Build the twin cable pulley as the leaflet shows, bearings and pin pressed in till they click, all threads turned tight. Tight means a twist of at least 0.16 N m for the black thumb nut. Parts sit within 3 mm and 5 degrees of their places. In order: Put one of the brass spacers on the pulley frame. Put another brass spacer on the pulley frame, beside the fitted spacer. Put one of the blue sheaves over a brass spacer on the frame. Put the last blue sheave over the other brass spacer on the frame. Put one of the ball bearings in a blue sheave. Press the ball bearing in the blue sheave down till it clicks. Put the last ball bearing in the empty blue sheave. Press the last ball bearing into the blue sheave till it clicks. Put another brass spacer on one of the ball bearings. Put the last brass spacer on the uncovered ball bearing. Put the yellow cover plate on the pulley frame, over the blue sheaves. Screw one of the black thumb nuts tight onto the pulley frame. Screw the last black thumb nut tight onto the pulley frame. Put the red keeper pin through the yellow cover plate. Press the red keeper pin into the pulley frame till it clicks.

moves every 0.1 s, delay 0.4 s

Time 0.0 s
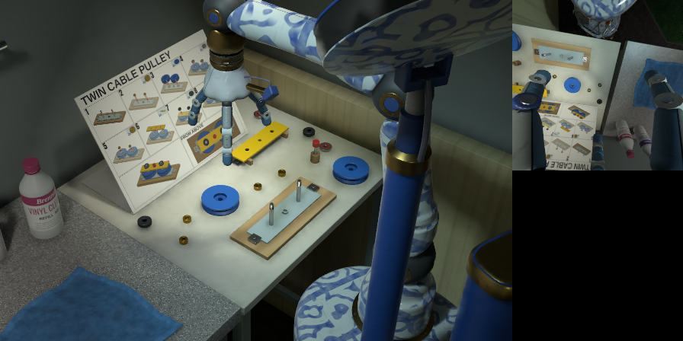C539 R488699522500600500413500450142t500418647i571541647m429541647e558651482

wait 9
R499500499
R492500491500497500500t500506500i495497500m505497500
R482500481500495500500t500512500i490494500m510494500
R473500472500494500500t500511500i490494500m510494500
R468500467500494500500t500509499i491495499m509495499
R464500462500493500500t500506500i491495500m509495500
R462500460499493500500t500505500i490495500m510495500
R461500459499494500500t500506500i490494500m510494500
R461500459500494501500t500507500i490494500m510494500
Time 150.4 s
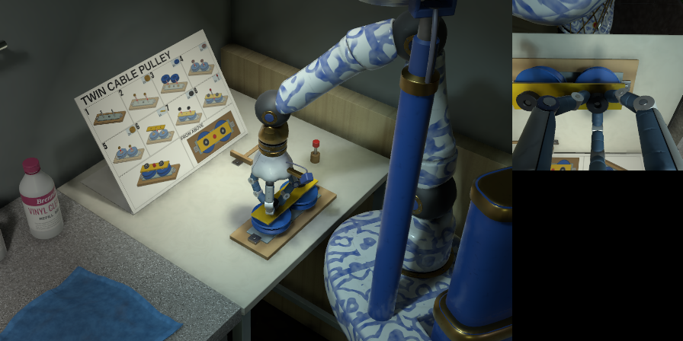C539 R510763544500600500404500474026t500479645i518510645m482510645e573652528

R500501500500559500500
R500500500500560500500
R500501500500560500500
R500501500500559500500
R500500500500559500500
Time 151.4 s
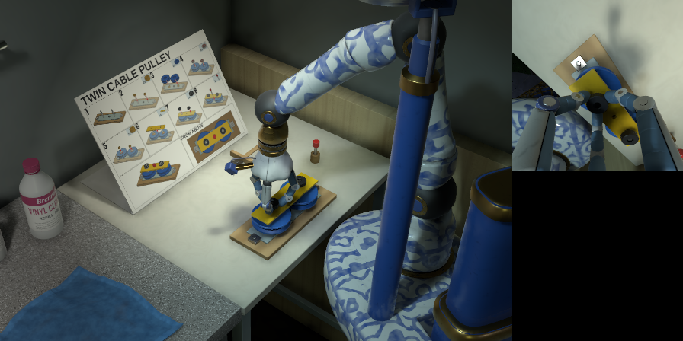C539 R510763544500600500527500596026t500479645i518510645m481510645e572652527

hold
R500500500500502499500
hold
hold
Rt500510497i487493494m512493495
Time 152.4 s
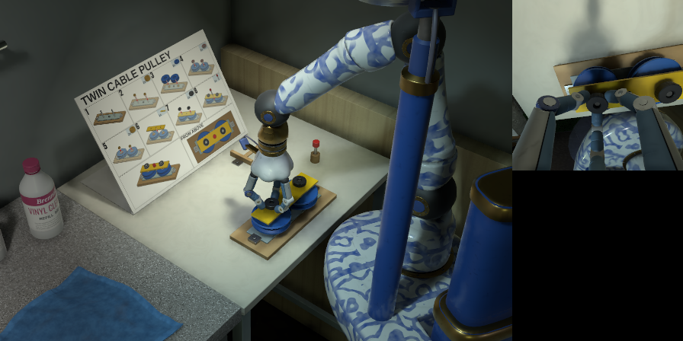C539 R510763544500600500598500521026t500479646i518510645m481510645e572652527

R500500500500442501500m500501499
R500499500500441501500
R500499500500441500500
R500499500500440500500t500499500i501501500m499501501
R500500501499440500500i502501500
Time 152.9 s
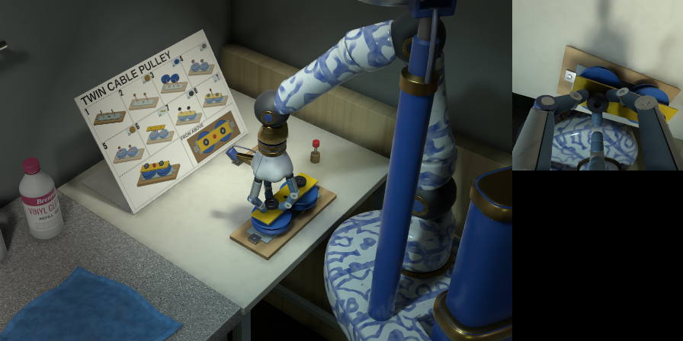C539 R510763544500600500575500566031t500476646i520511646m479511645e572652527

R500500500499441500500t500498500m499501501
R500500500500441500500i502501501m499501501
R500499500500440500500t500498501m499501501
R501499500500440500500i501501501m499501501
R500500500500441500500i501501500
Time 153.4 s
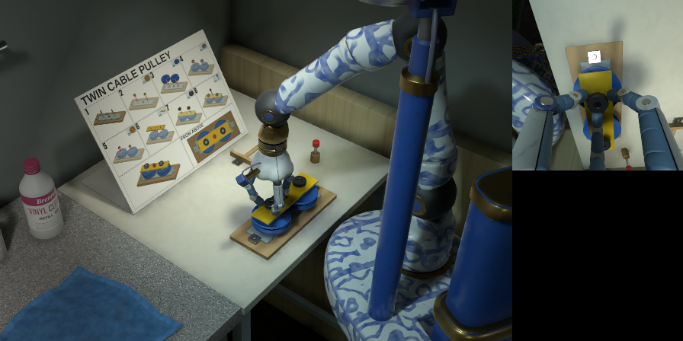C539 R510763544500600500463500593034t500475646i522512646m478512646e572652527

R500500500500441500500m499501500
R500499500500440500500
R500499500500441500500
R500500500499441500500
R500500500499441500500
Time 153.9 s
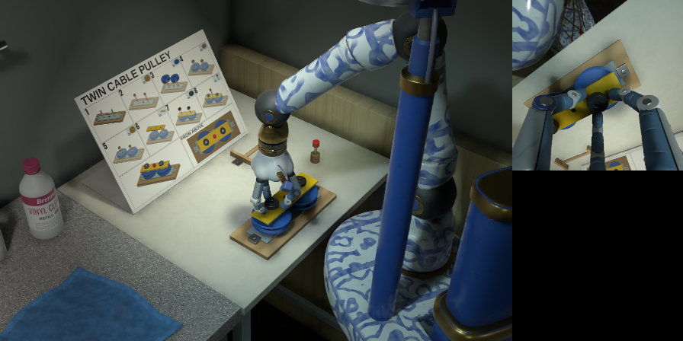C539 R510763544500600500400500508038t500473647i523513646m477513647e573652528

R500499500500441501500
R500499500500440501500
R501500500500441500500
R500500500500441500500
R500500500500441500500
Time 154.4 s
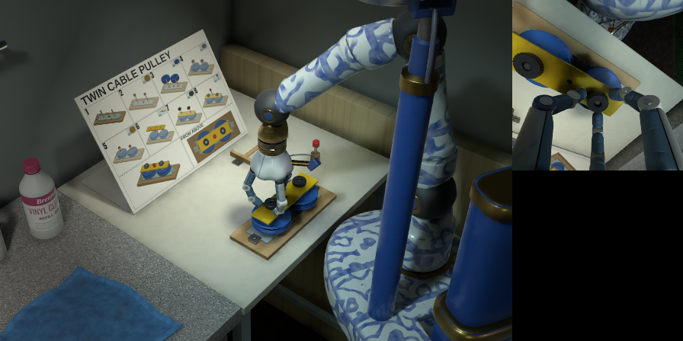C539 R510763544500600500448500414039t500473647i524514646m476514647e573652529

R500499500500441501500
R500499500500444501500
R501500500500465500500
R500500500500488500500
hold
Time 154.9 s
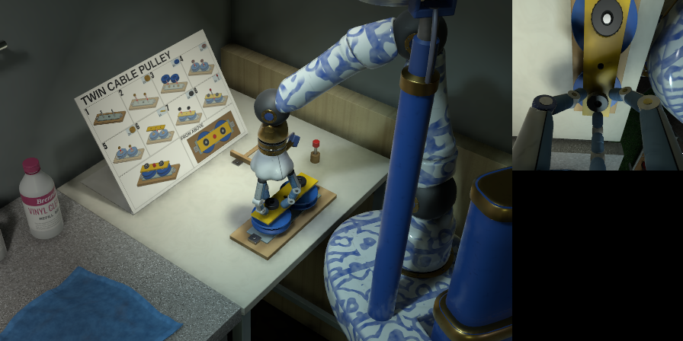C539 R510763544500600500554500416039t500473647i524514646m476514647e573652530

hold
Rt500504500i498499500m502499500
R500501500500501500500t500506500i496498500m504498500
R501501500500509500500t500506499
R501500500500519500500i496498500m504497500
R500500500500535500500i499499499m502499499
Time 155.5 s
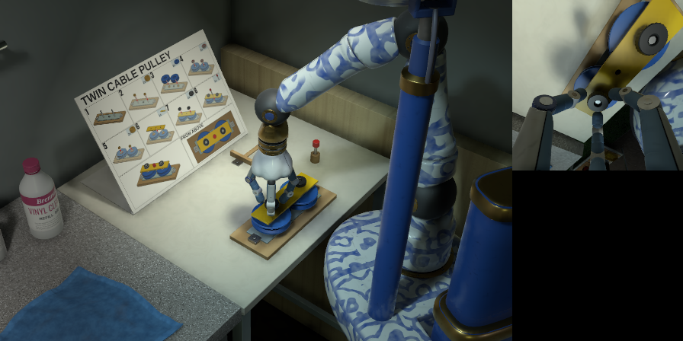C539 R510763544500600500584500446039t500473647i524514646m476514647e573652530

R500500500500550499500t500508497i492495496m508495496
R500500500500557499500t500513494i486492492m514492492
R500500500500557500500t500516493i482491491m516490491
R501499500500558500500
R501499500500558500500t500514494
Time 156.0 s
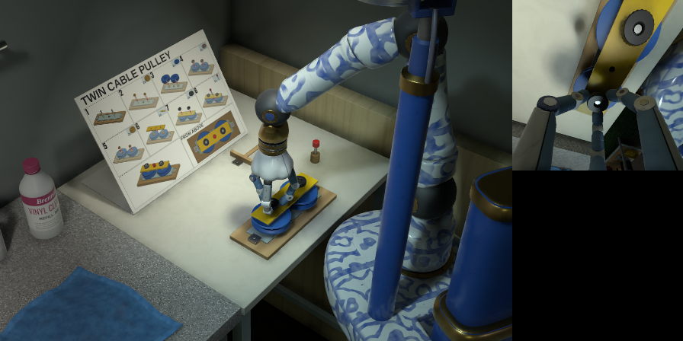C539 R510763544500600500571500430030t500478647i520512647m480512647e573652530

R500499499500558499500i484491492
R500499499500557499500
R500499500500558500500
R500499500500558500500
R500499499500557500500
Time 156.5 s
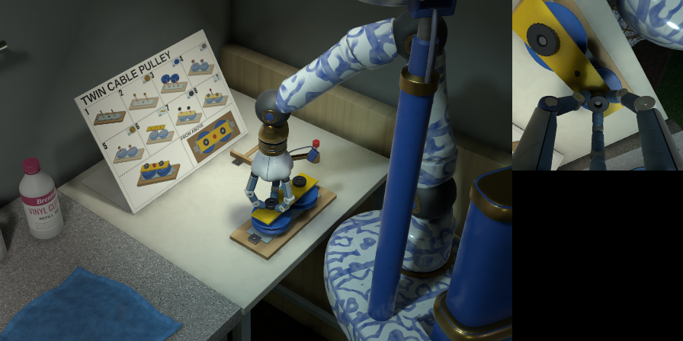C539 R510763544500600500473500404025t500480646i518511645m482511645e573652529

R500499500500558500500
R500499500500558500500
R499499500500558500500
R499499500500557500500
R500500500500557500500
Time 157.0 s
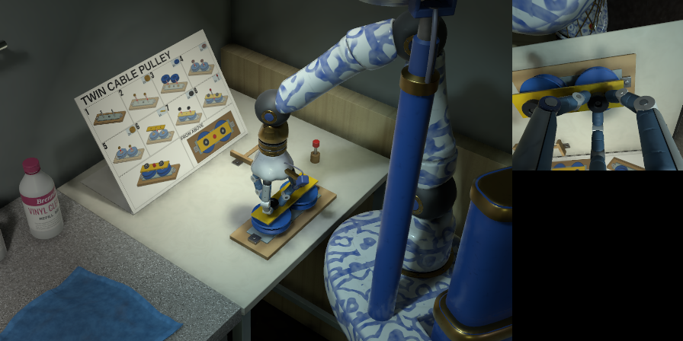C539 R510763544500600500401500488025t500480646i518510645m482511645e573652528

R500500500500558500500
R500499500500558500500
R500499500500558500500
R500499500500557499500
R500499500500557499500
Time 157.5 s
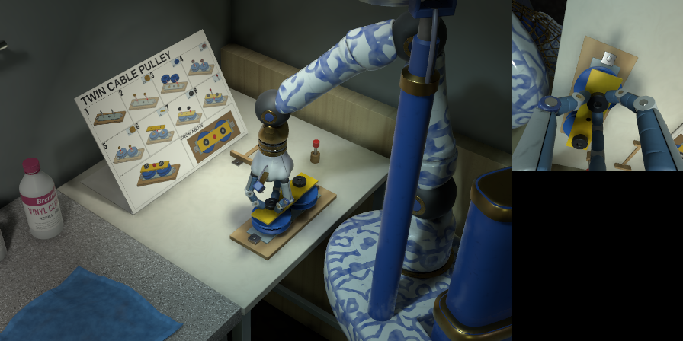C539 R510763544500600500434500575025t500480646i518510645m482510645e572652528

R500500501501554500500
R500499500501534500500
R500499500500512500500
hold
hold
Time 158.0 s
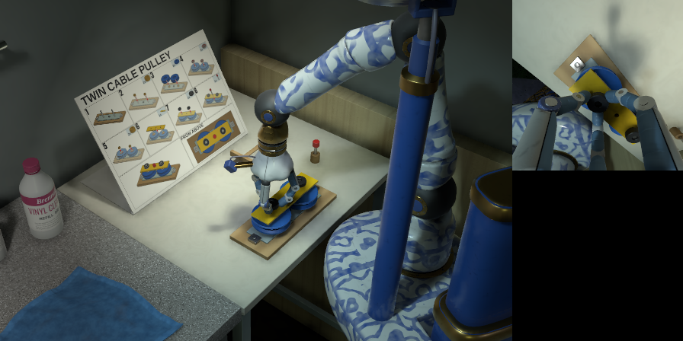C539 R510763544500600499545500589025t500480646i518510645m482511645e572652527

hold
hold
R500499501
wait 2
R500498501t500508497i492496497m508495497
R500498501500499500500t500501500i499500500m501500500
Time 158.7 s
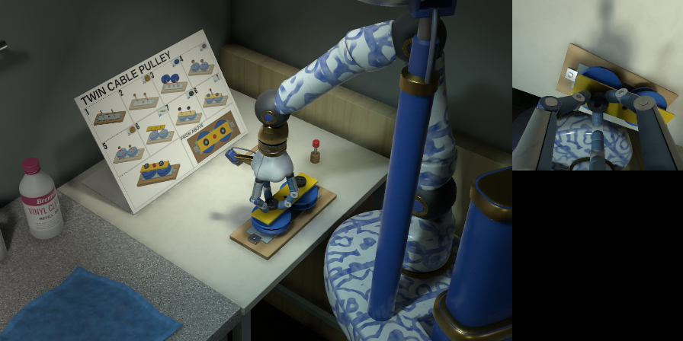C539 R510763544500600500570500572025t500480646i518511645m482511645e572652527

R500498500500492500500t500499500i501500500m499500500
R500498500500481500500t500499500i501501500m499501500
R501499500500465500500t500498499i502501499m499501499
R501500500500451500500t500498499i502501499m499502499
R500500500500445500500t500498499i502501499m498502499
R500500500500443500500t500497500i502500500m499501500
R500500500500443500500i502500501m499500501
R500500500500443500500i502501501m499500501
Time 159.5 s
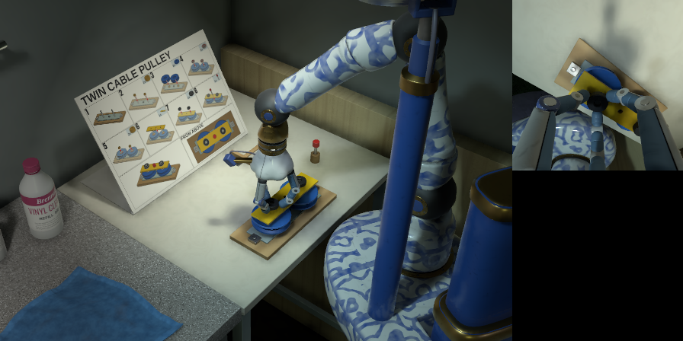C539 R510763544500600500554500584030t500478647i520512646m479511646e572651527

R500499501499443500500t500499500i501501501m499501501
R500499500499443500500t500499501i501501501m499501501
R500500500500443500500
R500500500500443500500
R500500500500443500500
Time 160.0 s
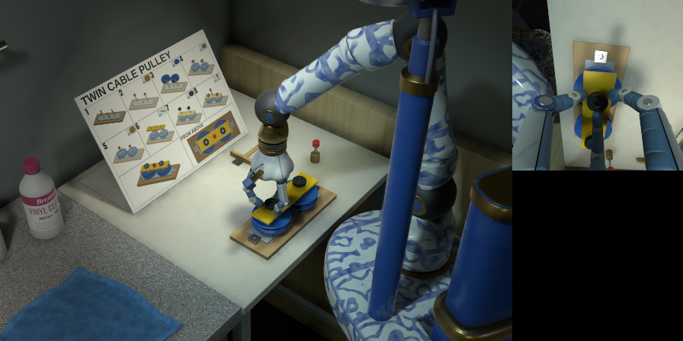C539 R510763544500600501446500584036t500474646i523513646m478513646e573651527

R500500500500443500500
R501500500500443500500
R500500500499444500500
R500500500499443500500
R500500500500443501500
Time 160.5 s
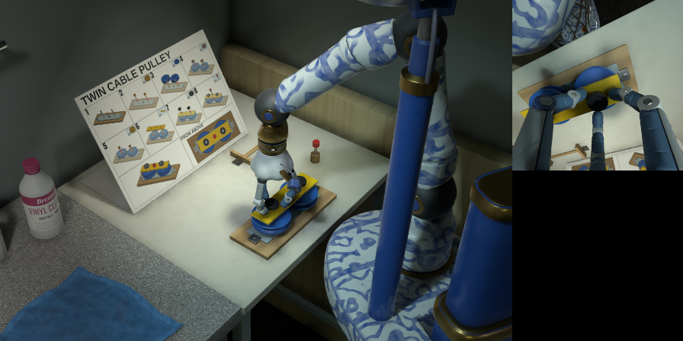C539 R510763544500600500400500493039t500473647i524514647m477514647e573652528

R500499500500443501500
R501499500500443500500
R500500500500443500500
R500500500500443500500
R500500500500443500500
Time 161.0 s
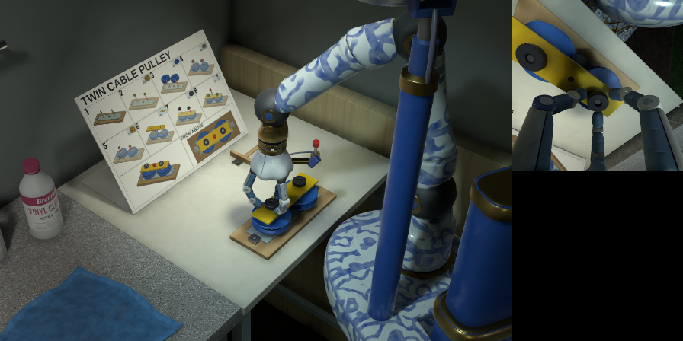C539 R510763544500600500458500409039t500473647i524514647m477514647e573652529

R500500500500448501500
R500499500500467501500
R501499500500488500500
R500500500500498500500
hold
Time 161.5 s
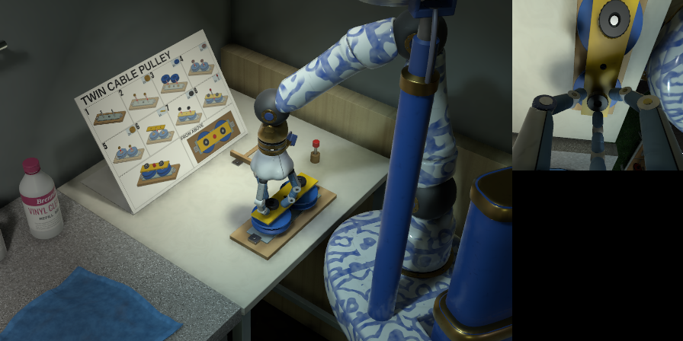C539 R510763544500600500551500414039t500473647i524514647m477514647e573652530

Rt500504500i498499500m503498500
Rt500506500i496497500m504497500
R500501500500502500500t500506500m504497500
R500501500500509500500i496497500m504498500
R501500500500519500500t500503499i497498499m504498499
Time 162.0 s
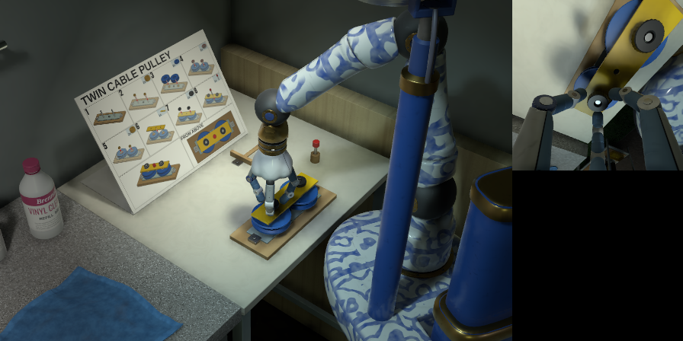C539 R510763544500600500581500441039t500473647i524514647m477514647e573652530

R501500500500535500500t500509496i490495495m510494495
R500500500500550499500t500514493i484492492m516490491
R500500500500556499500
R501499500500557500500t500514494i483492492m516489491
R501499500500558500500t500514493i483491491
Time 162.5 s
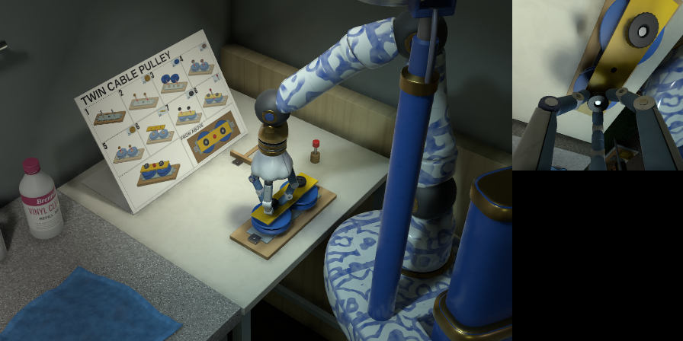C539 R510763544500600500571500430029t500478647i520511647m481512647e573652530

R500499500500558500500m516488490
R500499500500558500500
R500499500500558500500
R500499500500558499500
R500499500500558499500
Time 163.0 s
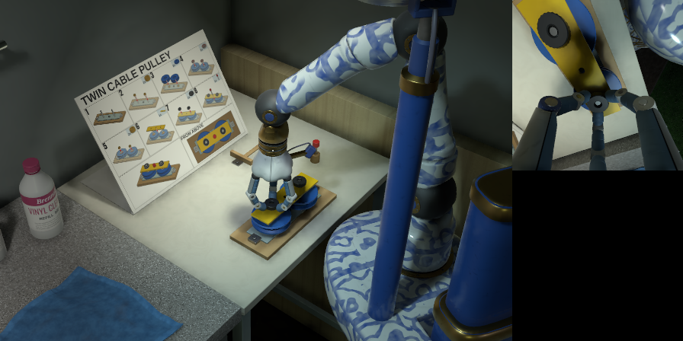C539 R510763544500600500489500401025t500480646i518510646m482511646e573652529

R500499500500558500500
R500499500500557500500
R500499500500557500500
R500499500500558500500
R500499500500558500500
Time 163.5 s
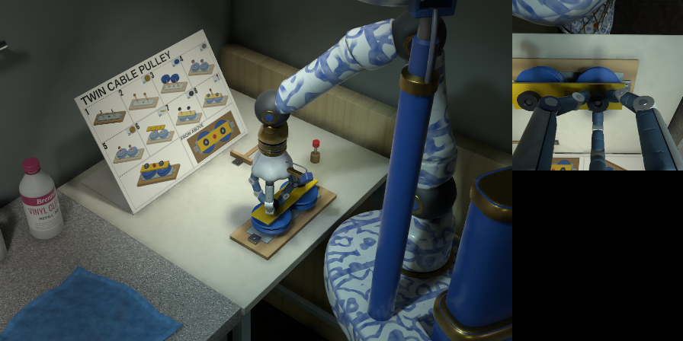C539 R510763544500600500404500474025t500480646i519510646m482511646e572652529

R500499500500558500500
R500499500500557500500
R500499500500557500500
R500499500500557499500i483492491m515488491
R500499500500558499500
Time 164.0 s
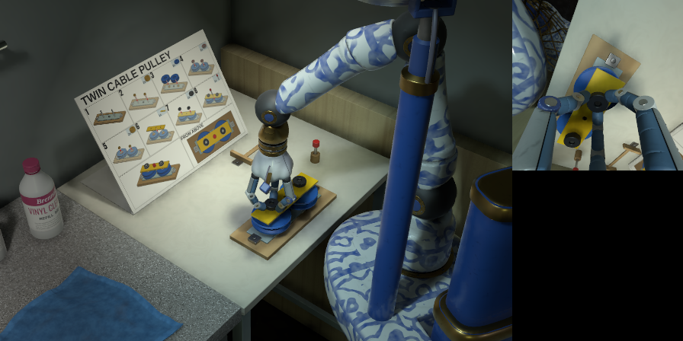C539 R510763544500600500431500573025t500480646i519510646m482510646e572652528

R500499500501558500500
R500499500501554500500
R500499500500534500500
hold
R500499500500502500500
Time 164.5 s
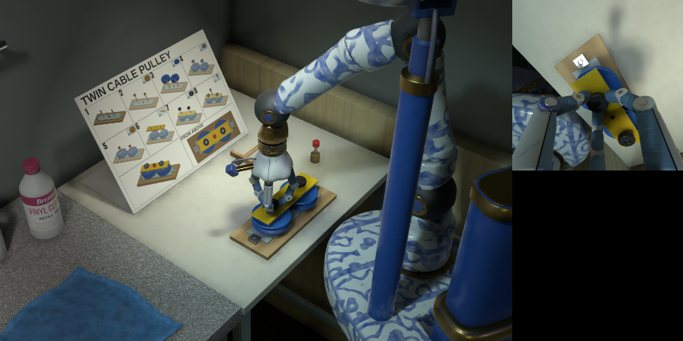C539 R510764544500600500531500595025t500479646i518510645m482510646e572652527

hold
Ri485491492
Rt500511495i488493494m513491493
R500498500t500504498i496498498m504497498
R500498500500498500500t500499500i500501500m499500500
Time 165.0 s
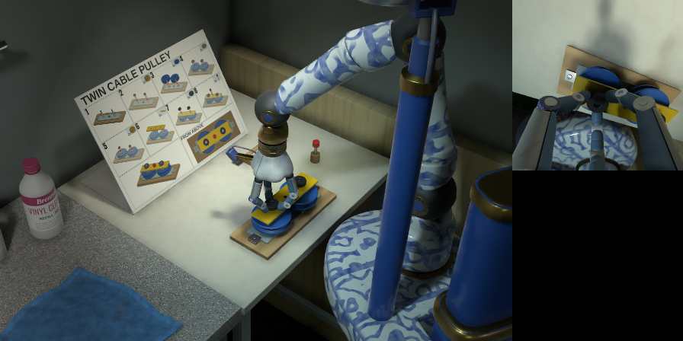C539 R510764544500600500574500567025t500480646i518510645m482510646e572652527

R500498500500491500500t500499500i501501500m499500500
R501498500500481500500t500498500i501501500m499501500
R501499500500464500500t500498500i502501500m499501500
R500500500500450500500t500497500i503501500m498502500
R500500500500443500500
R500500500500441500500t500498500
